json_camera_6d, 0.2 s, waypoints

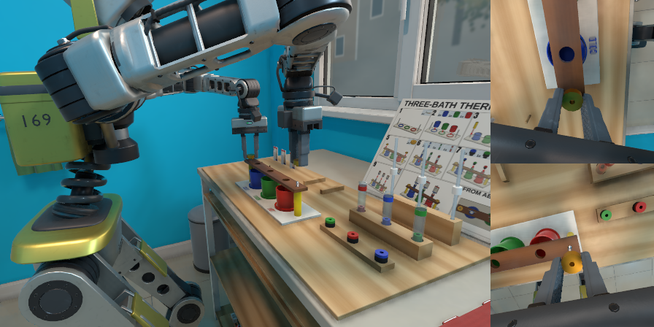R 123 -10 643, 6 96 26, 36 22 -91, 25. L 18 -30 921, 5 96 26, -100 6 -1, 25. Base. Camera 325, -5 -96 -26
{"right": {"position": [0.123, -0.010, 0.643], "rotation": [0.931, -0.148, 0.334, 0.360, 0.221, -0.907], "gripper": 0.025}, "left": {"position": [0.018, -0.030, 0.921], "rotation": [0.022, 0.264, -0.964, -0.998, 0.056, -0.008], "gripper": 0.025}, "base": [0.000, 0.000, 0.000]}

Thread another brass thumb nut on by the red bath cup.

{"right": {"position": [0.120, -0.003, 0.647], "rotation": [0.931, -0.146, 0.334, 0.360, 0.224, -0.906], "gripper": 0.015}, "left": {"position": [0.018, -0.028, 0.922], "rotation": [0.023, 0.263, -0.964, -0.998, 0.055, -0.008], "gripper": 0.015}, "base": [0.000, 0.000, 0.000]}
